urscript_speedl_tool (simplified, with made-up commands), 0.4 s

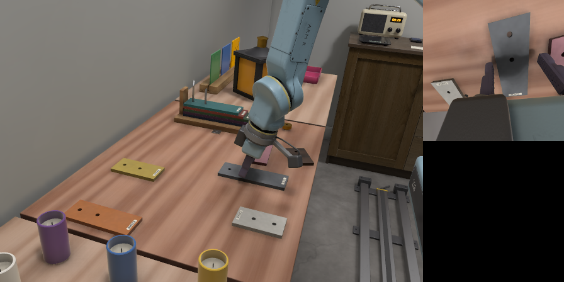R 94 428 730, -25 96 9, 34 0 94, 68. Base. Camera 459, 2 44 90, 100 -5 0

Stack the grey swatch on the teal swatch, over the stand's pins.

speedl(in_tool([-0.008, 0.000, 0.018, 0.00, 0.00, 0.00]), a=5)
rq_move(15)
set_base([0.000, 0.000, 0.000])
